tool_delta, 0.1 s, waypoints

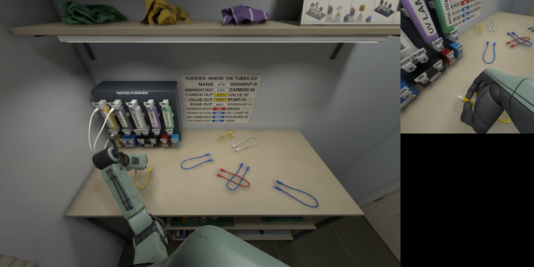R -365 650 460, -49 80 35, 86 39 33, 0, tips 21 43 128, 25 67 131, 8 54 75, -14 52 67. Base. Head -63 43. Camera 758, 0 68 73, 100 0 0

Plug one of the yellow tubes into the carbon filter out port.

R483505501494497489501t507525484i506475481m500500500r500500500 B500500500 E501500
